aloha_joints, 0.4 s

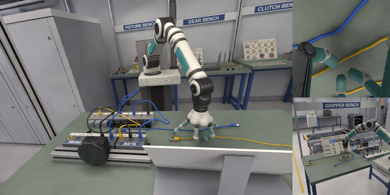R joints -23 48 84 0 48 13, 630 239 18, 0 0 -100, 99 16 0, 24, tips 0 -21 132, 112 -36 130, 12 16 132, -12 16 132, -111 -36 131. Torso joints 659. Base. Camera 1152 87 473, -90 -14 -41, -10 99 -11
[-0.393, 0.840, 1.462, 0.007, 0.837, 0.224, 0.15, 0.000, -0.021, 0.132, 0.112, -0.036, 0.130, 0.012, 0.016, 0.132, -0.012, 0.016, 0.132, -0.111, -0.036, 0.131, 0.659, 0.000, 0.000, 0.000]

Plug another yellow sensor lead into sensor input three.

[-0.289, 0.802, 1.526, 0.001, 0.814, 0.123, 0.21, 0.000, -0.025, 0.132, 0.113, -0.037, 0.129, 0.015, 0.020, 0.132, -0.015, 0.020, 0.132, -0.114, -0.037, 0.129, 0.659, 0.000, 0.000, 0.000]
